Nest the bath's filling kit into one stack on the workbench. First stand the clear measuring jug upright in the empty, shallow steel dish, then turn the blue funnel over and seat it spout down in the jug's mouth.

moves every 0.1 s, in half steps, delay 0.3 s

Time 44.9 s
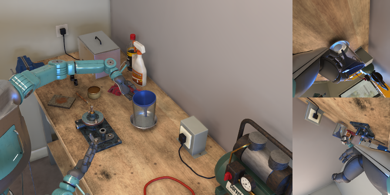C537 R452763510541415535512542590050t515514624i521579625m504579625e373767431 L492777628560476424488403522023t516475624i525437623m504438625e391756645

Li497497501
Li499501501
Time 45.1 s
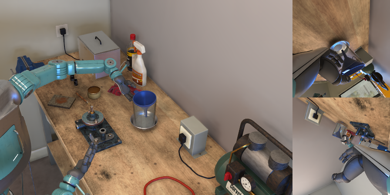C537 R452763510541415535512542590050t515514624i521579625m504579625e373767431 L492777628560476424488403522050t515487624i521419623m504426625e391756645

L498500499i500504502
L498500501i501506502e498506499
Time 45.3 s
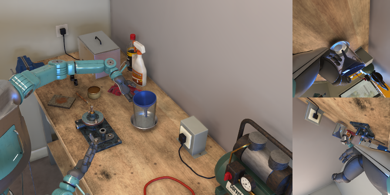C537 R452763510541415535512542590050t515514624i521579625m504579625e373767431 L492777628560476424488403522057t515487624i518411623m504421625e391756645

L497500503i502507502e501510498
L494500509i503507501
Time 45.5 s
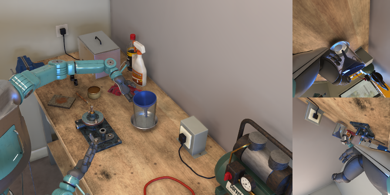C537 R452763510541415535512542590050t515514624i521579625m504579625e373767431 L492777628560476424489403522056t515486624i517411624m504421625e391756645

L487500517
L478494529i502503500
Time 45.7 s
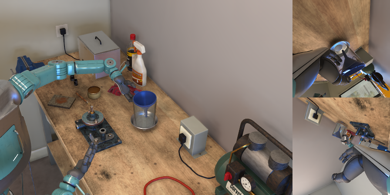C537 R451763510541415535512542590050t515514624i521579625m504579625e373767431 L491777628560476424489403522054t515486624i518414625m504421625e391756645

L465482545
L459462551
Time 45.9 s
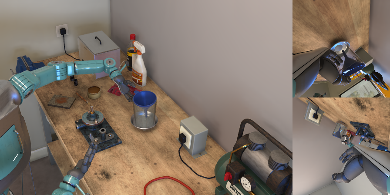C537 R452763510541415534512542590050t515514624i521579625m504579625e373767431 L491777629560476424488403522052t515486624i520419626m504421625e391757644

L459434551
L468424543
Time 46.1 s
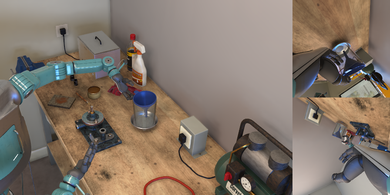C537 R452763510541415535512542590050t515514624i521579625m504579625e373767431 L489777632560476424488403522051t515486624i521420626m504420625e389757645

L475436531
L485458519
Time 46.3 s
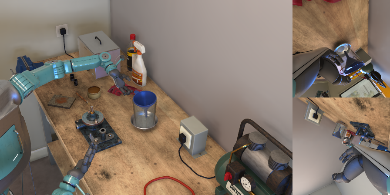C537 R452763510541415535512542590050t515514624i521579625m504579625e373767431 L483772638560476424489403521051t515486624i521420626m504420625e387757646

L494482509
hold
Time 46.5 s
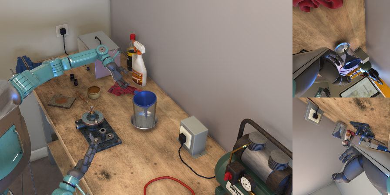C537 R451763510540415535512542590050t515514624i521579625m504579625e373767431 L480764643560476424489403521051t515486624i521420626m504420625e385755647

hold
hold
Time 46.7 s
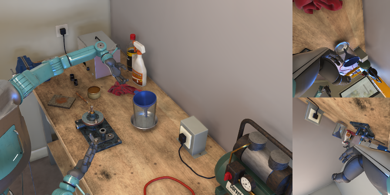C537 R452763510541415535512542590050t515514624i521579625m504579625e373767431 L479760644560476424489403521051t515486624i521420626m504420625e385754647

hold
hold
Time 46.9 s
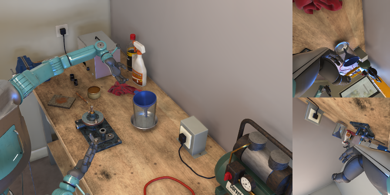C537 R452763510541415535512542590050t515514624i521579625m504579625e373767431 L479760645560476424489403521051t515486624i521420626m504420625e385753647

hold
hold
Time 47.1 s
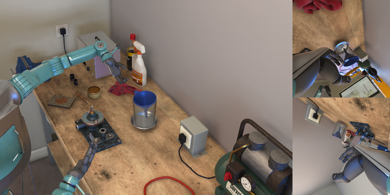C537 R452763510541415535512542590050t515514624i521579625m504579625e373767431 L479760644560476424489403522051t515486624i521420626m504420625e385753647

hold
hold
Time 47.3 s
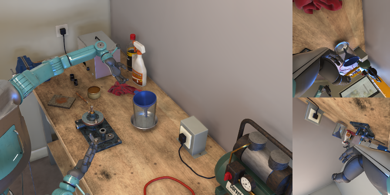C537 R452763510541415535512542590050t515514624i521579625m504579625e373767431 L479760644560476424488403522051t515486624i521420626m504420625e385753647

hold
hold
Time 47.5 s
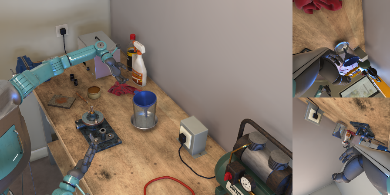C537 R452763510541415535512542590050t515514624i521579625m504579625e373767431 L479760644560476424488403522051t515486624i521420626m504420625e385753647

done
